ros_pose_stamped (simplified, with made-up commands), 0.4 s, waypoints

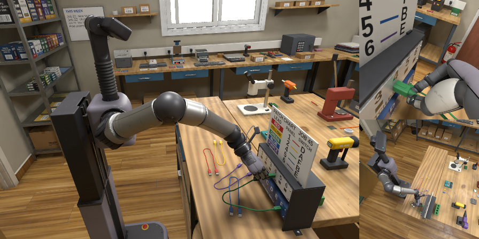R 609 -296 164, 57 -1 -82, -1 -100 0, 0, tips 11 33 104, 14 46 106, 6 38 53, -8 36 48. Base. Camera 251 -867 737, 8 88 -47, 99 -11 -4
pose: {position: {x: 0.6092, y: -0.2962, z: 0.1643}, orientation: {x: 0.954, y: -0.006, z: 0.300, w: 0.001}}
gripper: {position: 0.0000}
thumb: {thumb_x: 0.0107, thumb_y: 0.0334, thumb_z: 0.1036}
index: {index_x: 0.0137, index_y: 0.0459, index_z: 0.1061}
middle: {middle_x: 0.0057, middle_y: 0.0375, middle_z: 0.0534}
ring: {ring_x: -0.0084, ring_y: 0.0356, ring_z: 0.0475}
base: {forward: 0.0000, left: 0.0000, turn_left: 0.000}

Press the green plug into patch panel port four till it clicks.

pose: {position: {x: 0.6054, y: -0.2968, z: 0.1707}, orientation: {x: 0.953, y: -0.002, z: 0.301, w: 0.000}}
gripper: {position: 0.0122}
thumb: {thumb_x: 0.0128, thumb_y: 0.0230, thumb_z: 0.1045}
index: {index_x: 0.0123, index_y: 0.0569, index_z: 0.1051}
middle: {middle_x: 0.0057, middle_y: 0.0367, middle_z: 0.0600}
ring: {ring_x: -0.0083, ring_y: 0.0341, ring_z: 0.0558}
base: {forward: 0.0000, left: 0.0004, turn_left: 0.000}
